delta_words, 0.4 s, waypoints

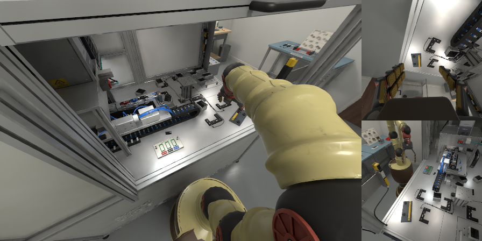R 273 443 505, 32 84 43, -78 -2 62, 100. Base. Camera 798, 0 75 66, 100 0 0

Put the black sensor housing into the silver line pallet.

R left 119 away 53 tipnear 2 cw 10 tipleft 27 close 56 B500500500
